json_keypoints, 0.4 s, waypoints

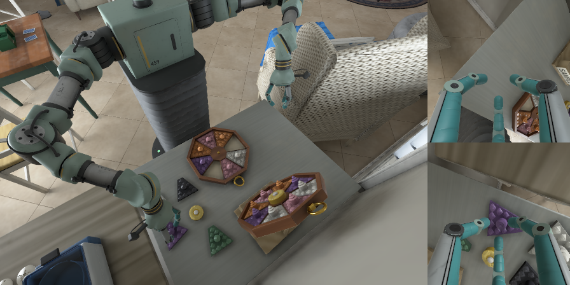R 623 -300 48, 33 -7 -94, -92 18 -34, 38, tips 0 -27 146, 24 13 146, -23 13 146. L 455 348 135, 36 -10 -93, 90 -24 38, 46, tips 0 31 146, 27 -16 147, -27 -16 147. Base. Camera 792 -199 763, -45 26 -85, 55 83 -3
{"right": {"points": [583.1, -291.7, 160.9, 649.6, -304.9, 57.8, 596.3, -294.6, 38.2], "thumb": [0.0, -26.8, 146.4], "index": [23.6, 13.3, 146.3], "middle": [-23.3, 13.3, 146.4]}, "left": {"points": [411.0, 359.5, 245.7, 484.3, 339.8, 147.0, 424.8, 355.7, 122.0], "thumb": [0.0, 30.7, 146.2], "index": [27.1, -15.8, 146.9], "middle": [-27.2, -16.2, 146.9]}, "base": [0.0, 0.0, 0.000]}

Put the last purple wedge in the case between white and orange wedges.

{"right": {"points": [583.3, -291.5, 140.3, 644.4, -303.6, 35.2, 602.3, -295.5, 19.7], "thumb": [0.0, -19.9, 146.4], "index": [17.5, 10.2, 146.4], "middle": [-17.3, 10.3, 146.5]}, "left": {"points": [411.1, 359.3, 245.8, 484.3, 339.6, 147.0, 424.9, 355.4, 122.1], "thumb": [0.0, 30.8, 146.2], "index": [26.5, -15.7, 146.7], "middle": [-27.2, -16.0, 146.9]}, "base": [0.0, -0.1, 0.000]}
